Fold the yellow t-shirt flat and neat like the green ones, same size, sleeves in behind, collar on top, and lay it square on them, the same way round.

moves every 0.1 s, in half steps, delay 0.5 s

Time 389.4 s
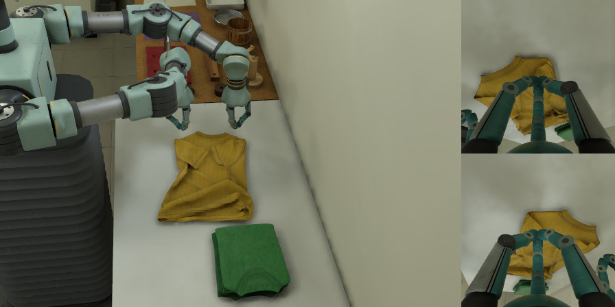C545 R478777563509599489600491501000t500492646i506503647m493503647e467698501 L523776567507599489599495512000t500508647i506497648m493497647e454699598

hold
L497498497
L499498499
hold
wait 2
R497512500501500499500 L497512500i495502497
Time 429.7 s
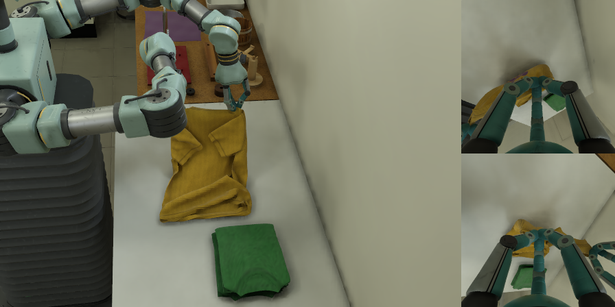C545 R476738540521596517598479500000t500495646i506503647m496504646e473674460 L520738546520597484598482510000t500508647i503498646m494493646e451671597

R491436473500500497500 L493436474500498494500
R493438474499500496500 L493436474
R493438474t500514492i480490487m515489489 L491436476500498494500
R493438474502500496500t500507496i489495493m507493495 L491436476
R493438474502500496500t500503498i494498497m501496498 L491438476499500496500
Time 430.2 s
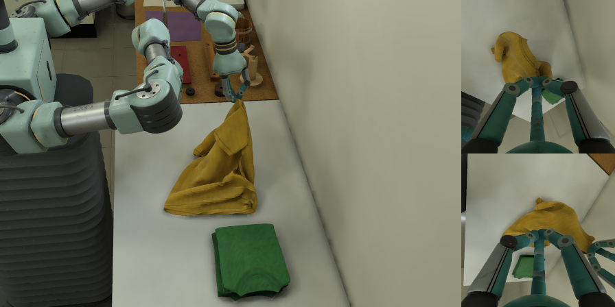C545 R475724534523596518597476500000t500495646i506503647m496505646e470665453 L519724540523596484597478511000t500508647i503498646m494493646e450663593

R493438474t500503498i494499497e483476475 L492438477499498496500
R492440477500500497500t500503498 L492440477500498494500
R492442480500502497500 L492440480
R492444480 L491444481499500496500
R492444483500500497500i494498497 L492444483499500496500
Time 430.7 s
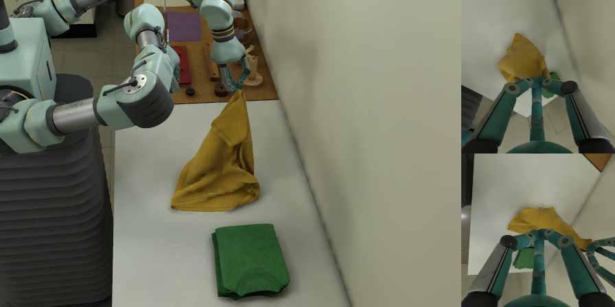C545 R474710528526595519596473500000t500494647i507503648m495505646e466656447 L518710534527595484596475512000t500508647i503498646m494493646e447655588

R494446481500500497500 L492446483
R492448483499500496500 L492448483500498497500
R494452484 L492452483500498497500
R494454484500500497500 L494454484
R495456486 L495454488499500496500
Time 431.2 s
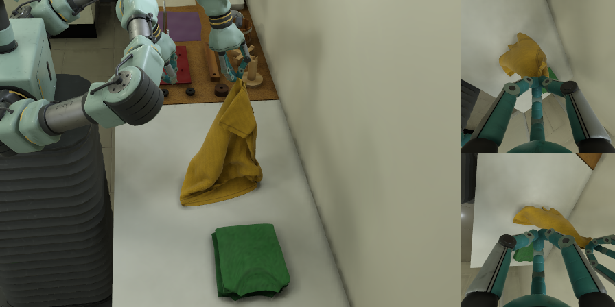C545 R473698523528594519596471499000t500493647i507504648m494504646e461649442 L517698529530594484595472513000t500508647i503498646m494493646e445649584

R493458487500500497500 L495458488
R495462488i495499497 L493462490500500497500
R495466491500500497500t500503498 L493466490500498497500
R496478496 L495478494
R496488498
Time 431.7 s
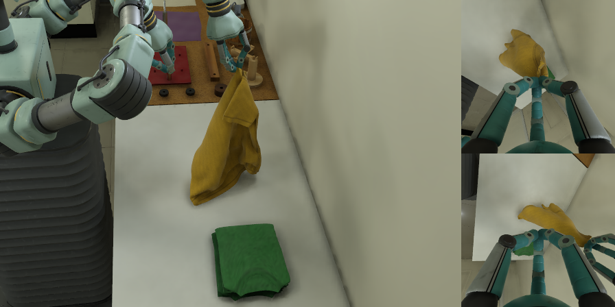C545 R472687519530593519595469499000t500493647i507504648m494504646e456644439 L516687525532593484594470514000t500508647i503498646m494493646e443644578

L497496503
hold
hold
hold
Ri494498497
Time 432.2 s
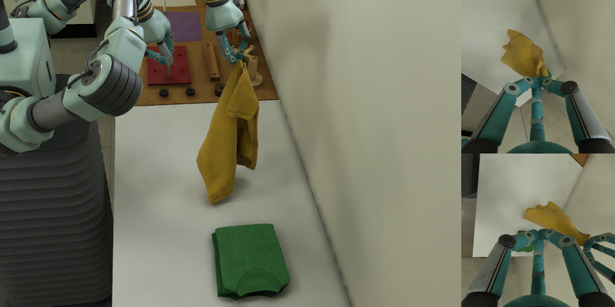C545 R472680516532593519595468499000t500493646i507504647m494504646e453641437 L516680523534593484594468515000t500508647i503498646m494493646e441642575

R496498504 L494496503
L495496507
hold
R497498503
hold
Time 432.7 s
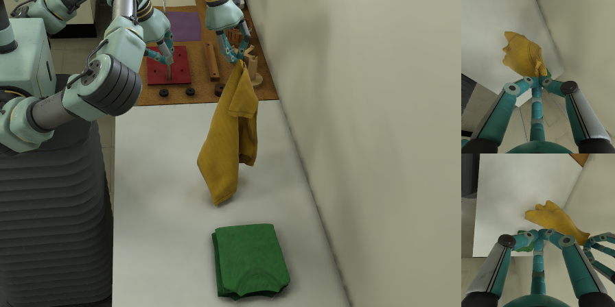C545 R472680516532593519595468499000t500493646i507504647m494504646e453641437 L516680523534593484594468515000t500508647i503498646m494493646e441642575

hold
Rt500504498
hold
hold
L496498501
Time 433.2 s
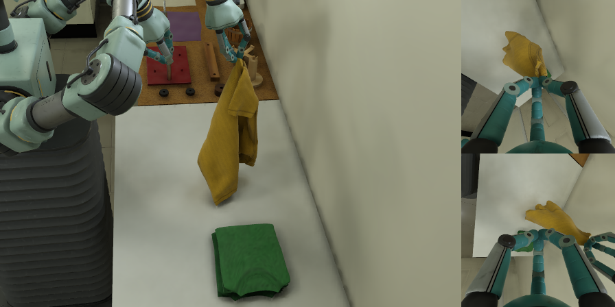C545 R472680517532593519595468499000t500493646i507504647m494504646e454641437 L516680524534593484594468515000t500508647i503498646m494493646e441642575

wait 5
Rm504496498
R497500503t500502499i496499498m502497499 L496496501500496500500
R497504503500502497500t500490501i506505500m492503501 L496496501494484503500
R496510504500504494500t500476501i521513501m478511501 L496494501490470504500
R496514504502506493500t500470500i526516500m473515500 L496494501487462504500
R496516504502506493500 L496492501487460504500
R497516506502506490500 L496492501486460505500
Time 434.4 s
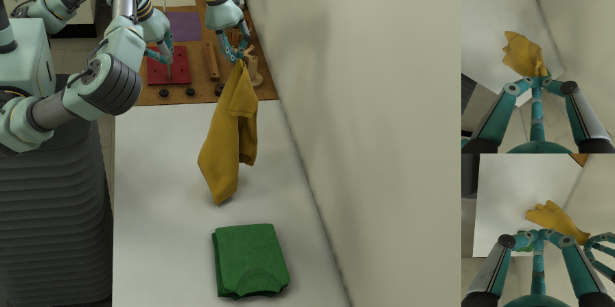C545 R472680517532593519595468499000t500493646i507504647m494504646e454641437 L516680524534593484594468515000t500508647i503498646m494493646e441642575

R497518506502508490500m496503500 L496492501486460505500
R497522506502508490500i502500500 L497494503486462505500
R497524506502508490500 L497494503487462504500
R497524506502508487500t500501500i500499499 L497494503487462504500
R497524506502510487500 L496492501487460507500
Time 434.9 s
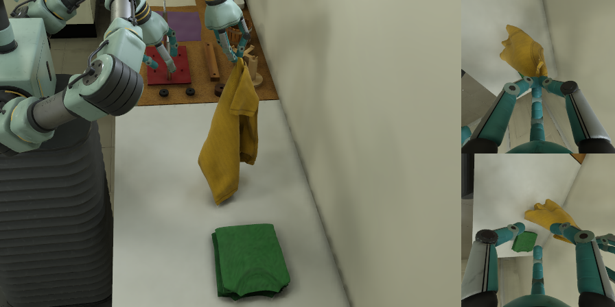C545 R472683517536591519593464496057t500462647i531519647m468517647e454641438 L516679523535593486588473539000t500508647i503498646m494493646e441641575

R497526506502510487500 L496492501487460507500
R497526506502510487500 L497492500486460505500
R497528506502510487500 L497494500487462504500
R497528506502510487500 L496494501487462504500
R497528506502510487500 L496494501487462504500
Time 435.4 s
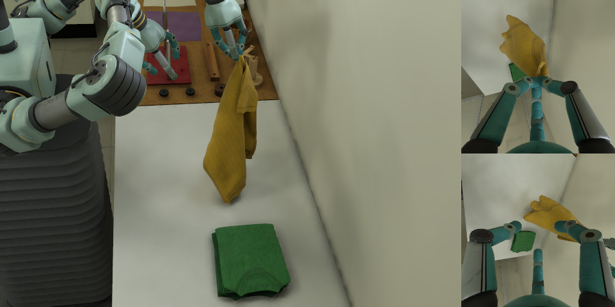C545 R472688518545587518589456489062t500461647i533519647m466519647e455642439 L516678524536592487572482567000t500508647i503498646m494493646e441641574

R495528507502510487500 L496492501486460505500
R495528507502510487500 L496492501486460505500
R498528507503510486500 L496492501487460507500
R498526507503510486500 L496494501488462505500
R497526506502510487500 L496494501487462504500
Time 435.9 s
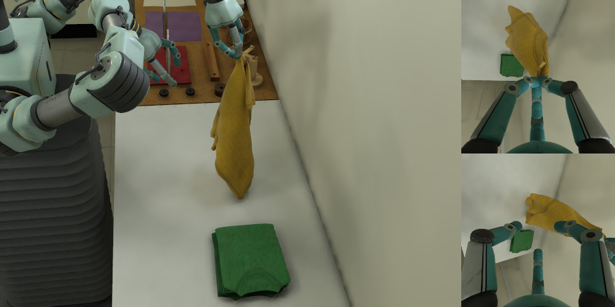C545 R473695519555582515583448481061t500462647i533519646m466519647e457643443 L516677524536593488549492587000t500508647i503498646m494493646e440640572

R497526506502510487500 L496492501487462504500
R497526506502510487500 L496492501486460505500
R497524506502508487500 L496492501486460505500
R497522506502508490500 L496494501486460505500
R497520506502508490500 L496494501487462504500
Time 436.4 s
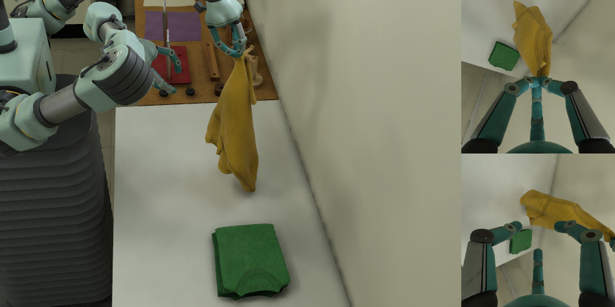C545 R473701520564576512576440474061t500462647i533519646m466519647e458643450 L516676524535593489520504598000t500508647i503498646m494493646e440640571

R497520506502508490500 L497494500487462504500
R497518506502508490500 L497494500486462505500
R497518503500506492500 L496492501487460507500
R497516503502506493500 L496494501487460507500
R497512503500504494500 L496494501487460504500
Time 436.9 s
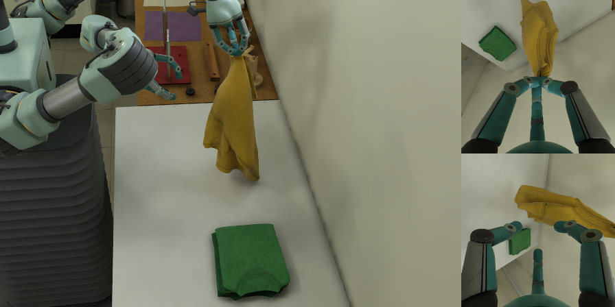C545 R473707521571570508568434468061t500462647i533519646m466519647e459643458 L516675524535593490489515598000t500508647i503498646m494493646e440639569

L496494501487462504500
L496492501487462504500
L496492501486462505500
L496494498486462505500
L497494500486460505500
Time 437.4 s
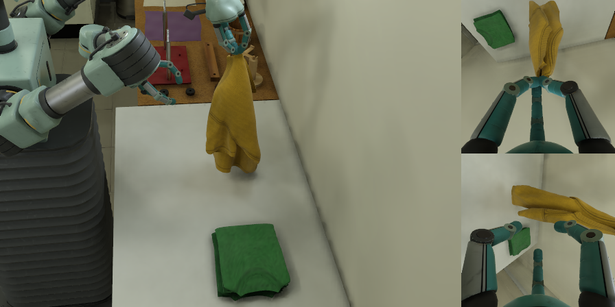C545 R473712522576565505562430463061t500462647i533519646m466519647e459643465 L516674524534594491459523588000t500508647i503498646m494493646e440639567

L496494501487460507500
L496494501487460507500
L496494501490466504500
L494496500493480501500
L496496501497492500500
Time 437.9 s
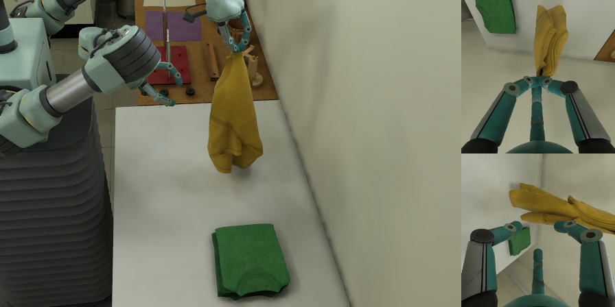C545 R473712522577564504561430463061t500462647i533519646m466519647e459643466 L516673524533594491434530569000t500508647i503498646m494494646e440640565

hold
hold
hold
hold
hold
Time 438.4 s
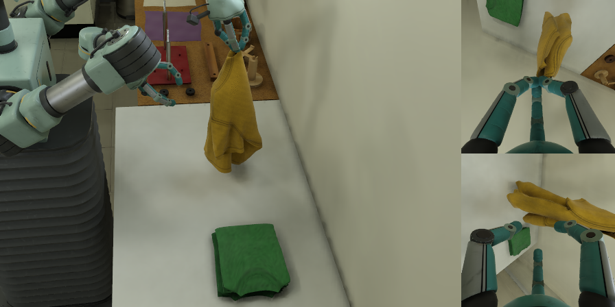C545 R473712522577564504561430463061t500462647i533519646m466519647e459643466 L516672523532594492418532548000t500508647i503498646m494494646e440640563

L494500500
hold
hold
hold
hold
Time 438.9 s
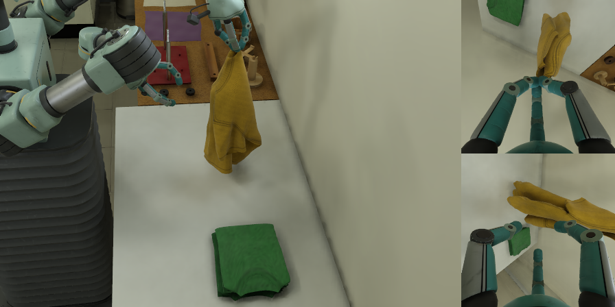C545 R473712522577564504561430463061t500462647i533519646m466519647e459643466 L516672524532594492418532547000t500508647i503498646m494494646e440640563

hold
hold
hold
hold
hold
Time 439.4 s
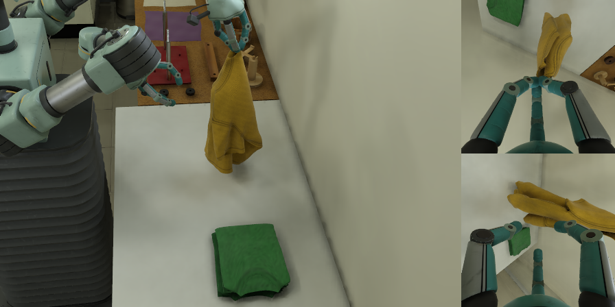C545 R473712522577564504561430463061t500462647i533519646m466519647e459643466 L516672523532594492418532547000t500508647i503498646m494494646e440640563

hold
hold
R506502497501498499500t500503500i498499500m503498500
R516506494503496497500t500505500i496498500m505498500
R527510491504494496500m504498500e517526465 L496498501
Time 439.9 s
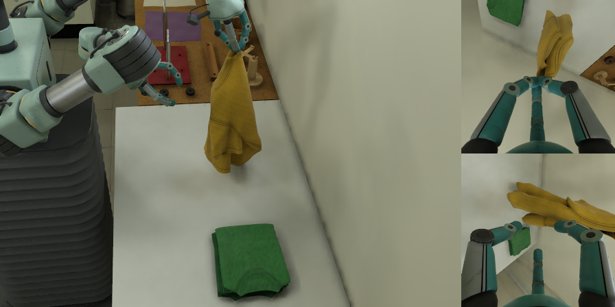C545 R473712522577564504561430463061t500462647i533519646m466519647e459643466 L516672523532594492418532547000t500508647i503498646m494494646e440640563

R532510490504494496500t500501500i499499500e519530458
R536512489504492496500t500507498i492495498m509495497
R537512487504490496500t500502499i498499499m503498499
R542514486506490495500t500507498i492496498m508495497
R540514488506490495500t500497501i503502501m496502501
R542514486506490495500i503502502
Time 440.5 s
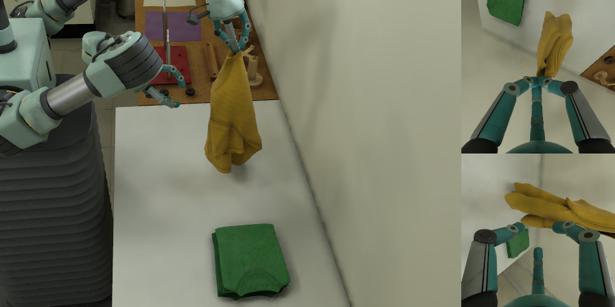C545 R478714521578562508561429464053t500466646i530517646m470517647e461646461 L516672524532594492418532547000t500508647i503498646m494494646e440640563

R540512488504490496500m495503502
R539512489504490496500
R536512492504492496500e503520459
R531510493504492496500e494498473
R524506494504494496500e486478485
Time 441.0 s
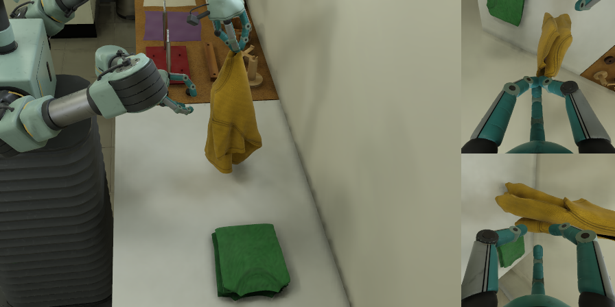C545 R487718518579559516561429465046t500469646i527516646m474515645e464653450 L516672523532594492418532547000t500508647i503498646m494494646e440640563

R513502496e489482494
Re494492497
hold
hold
hold
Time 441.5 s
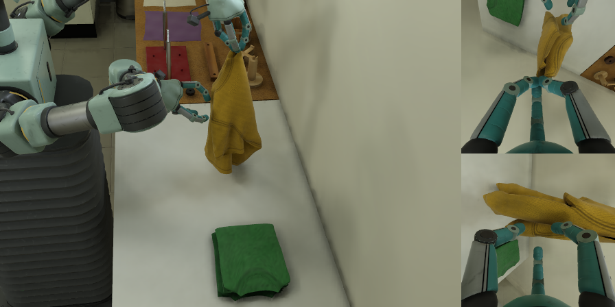C545 R496721516579556524561428467050t500467646i529517647m472516646e464655442 L516672523532594492418532548000t500508647i503498646m494494646e440640563

hold
hold
hold
hold
R496498504499500501500t500491500i508504500m492504500
R497498508499502501500m492505500
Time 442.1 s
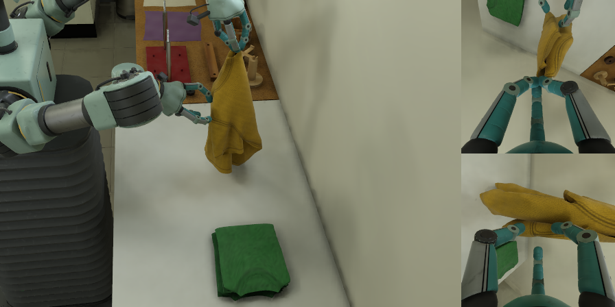C545 R497721516579556524561428466050t500467646i529517647m472516646e463653442 L516672523532594492418532548000t500508647i503498646m494494646e440640563

R497496511496504501500
R498496513496506501500i503502500
R499498514496506501500
R501500513496506501500
R508504512
R514506509497502503500
R517512506
R520514506499500501500
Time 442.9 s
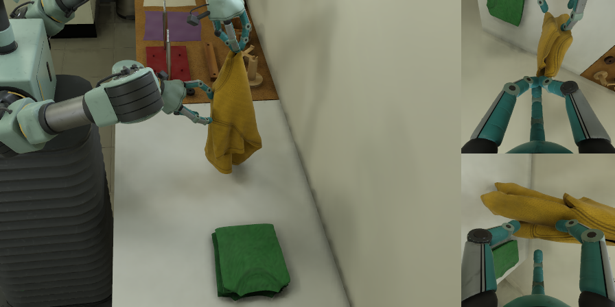C545 R497721517579557521561428466068t500458646i536521647m464521647e463652446 L516672523532594492418532547000t500508647i503498646m494494646e440640563

R521514505
R522514504
R520514504499500501500
R515512502
R510506502
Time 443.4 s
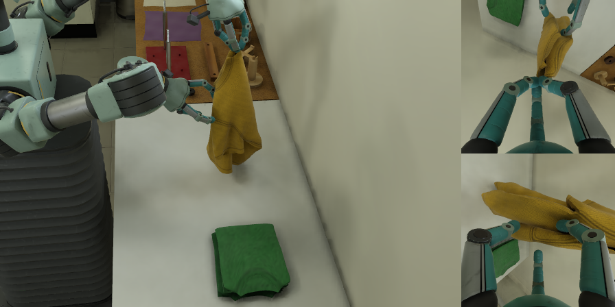C545 R500723519579559518562429467068t500458646i536521647m464521646e465654449 L516672523532594492418532547000t500508647i503498646m494494646e440640563

hold
hold
R496496501
hold
hold
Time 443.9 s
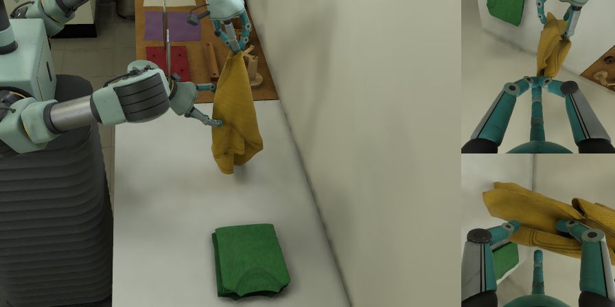C545 R505727520578560517562429467068t500458646i536521647m464521646e466657449 L516672523532594492418532548000t500508647i503498646m494494646e440640563

hold
hold
hold
hold
hold
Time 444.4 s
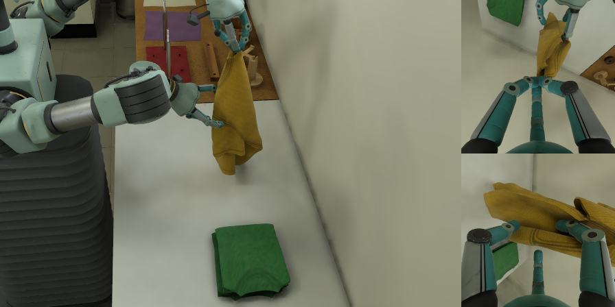C545 R505727520578560517562429467068t500458646i536521647m464521646e466657449 L516672523532594492418532548000t500508647i503498646m494494646e440640563

hold
hold
hold
hold
hold
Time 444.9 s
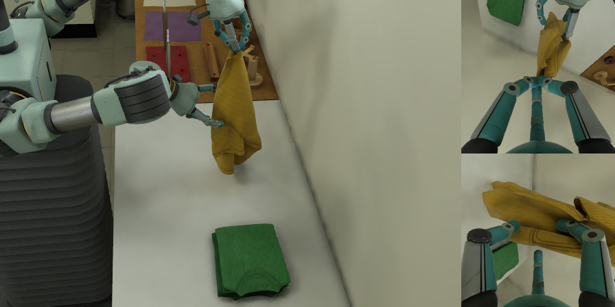C545 R505727520578560517562429467068t500458646i536521647m464521646e466657449 L516672523532594492418532547000t500508647i503498646m494494646e440640563

hold
Ri499499500m501499500
Rt500505500i495497500m504497500
R500496500
R501496499i495497500m504498500
R501496499t500504500i495497500m504498500
R501496499t500504500i495497500m504498500
Rt500504500i495497500m504498500
R500498500t500504500i495497500m504498500
Rt500504500i495497500m504498500
Rt500504500i495497500m504498500
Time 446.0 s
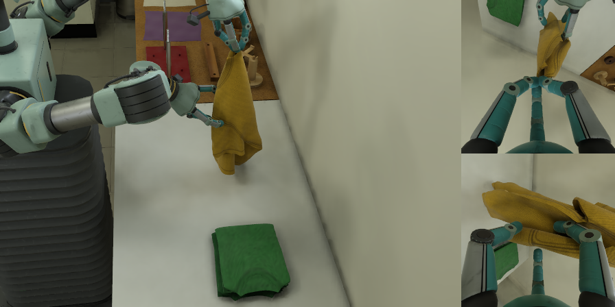C545 R505727520578560517562429467058t500463646i531518647m468519647e466657449 L516672523532594492418532548000t500508647i503498646m494494646e440640563

Rt500504500i495497500m504497500
Rt500504500i495497500m504497500
Rt500504500i495497499m504497500
Rt500504500i495497499m504498500
Rt500504500i495497500m504498500
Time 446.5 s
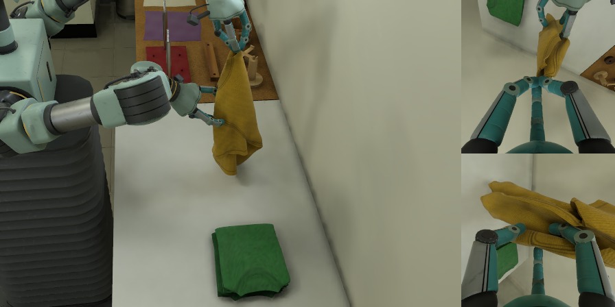C545 R506727519578560517562429467043t500470646i524514647m473515647e466657448 L516672523532594492418532548000t500508647i503498646m494494646e440640563

Rt500504500i496498500m504498500
Rt500504500i496498500m504498500
Rt500504500i495498500m504498500
Rt500504500i496498500m504498500
Rt500504500i496497500m504497500
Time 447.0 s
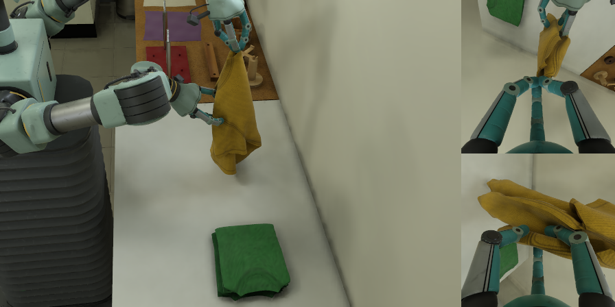C545 R506727519578560517562429467029t500476646i517509646m479512647e466657448 L516672523532594492418532547000t500508647i503498646m494494646e440640563

Rt500504500i496497500m505497500
Rt500504500i496497500m505497500
Rt500504500i495497500m505497500
Rt500504501i495497500m505497500
Rt500504500i495497499m505497499
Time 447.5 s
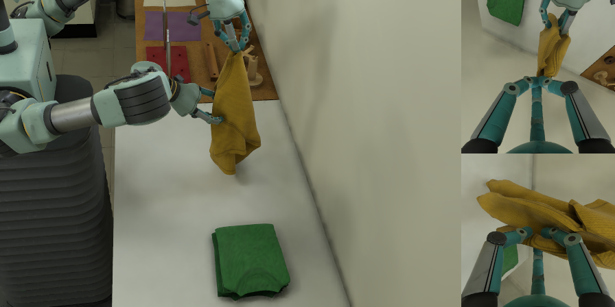C545 R506727519578560517562429467016t500482646i511506647m485509647e466657448 L516672523532594492418532547000t500508647i503498646m494494646e440640563

Rt500505500i494497499m507497499
Rt500506500m507497499
Rt500506499m503499498
Rt500507499
R497496500t500508499i495499498
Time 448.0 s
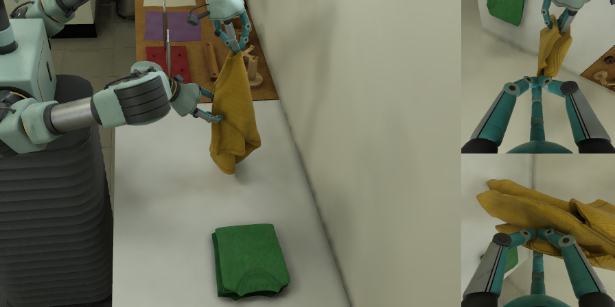C545 R506727519578560517562429467004t500488647i506503648m490505648e466657448 L516672523532594492418532547000t500508647i503498646m494494646e440640563

R492492500t500508499 L494500503501506499500
R486488499499500501500t500508495i488493493m512493494 L494500503504514499500
R480484499498500504500t500514491i480488487m521487488 L494502503509522498500
R476482500497500506500t500519487i474484480m527484482 L496502501509526498500
R473480497497500506500 L496504501510530496500
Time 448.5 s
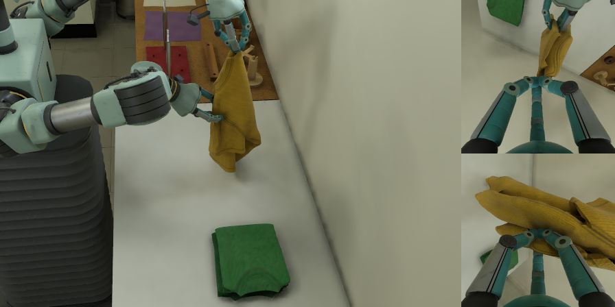C545 R506727519578560517562429467001t500493648i505502649m489506649e466657448 L516672523532594492418532547000t500508647i503498646m494494646e440640563

R470478497497500506500 L496504501511532498500
R468476497497498506500 L494504503513536496500
R468474497498498507500 L496504501513536496500
R468474497498498507500 L494504503513538496500
R468476497498500507500 L496504501513538496500
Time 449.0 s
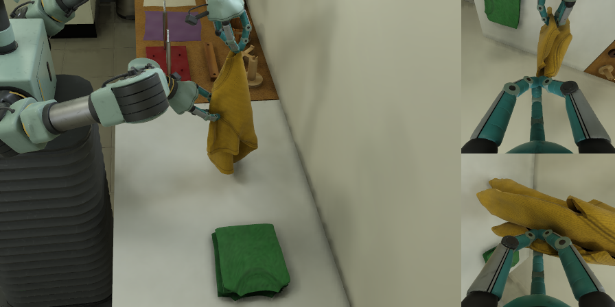C545 R503724519577562517564430468000t500493648i504503649m490506648e465654448 L516673523532594492426530560000t500508647i503498646m494494646e440640564

R468476497497500506500 L496504501513538496500
R468478497497500506500 L496504501513536496500
R470476497497498506500 L494504503510532496500
R473480497 L494502503510530496500
R476482498498498504500 L496502504509526498500
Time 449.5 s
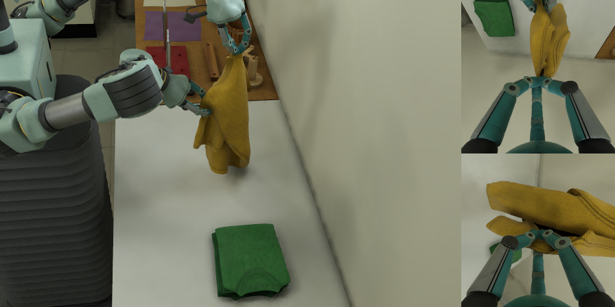C545 R496719518573566517567432470000t500493648i504503649m490506648e461649446 L516674523532594492446525581000t500508647i503498646m494494646e440640565

R479484501498500504500 L496502501509524498500
R486488499
hold
hold
L497498503500500500500
